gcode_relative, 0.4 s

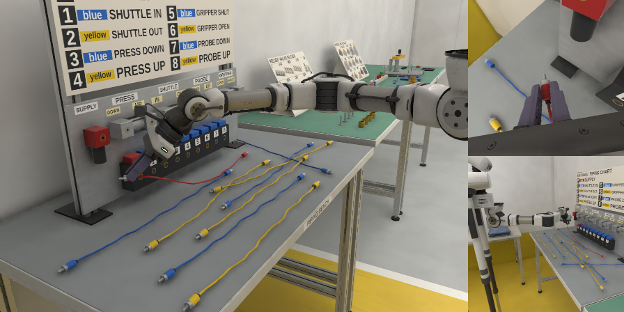R 923 248 131, 51 50 -70, 75 -66 7, 14. Base. Camera 231 880 488, 50 -80 -33, -85 -53 -3

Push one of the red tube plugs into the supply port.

G91 G1 X-0.9 Y5.5 Z38.6 A1.5 B0.8 C-15.7 S0.0
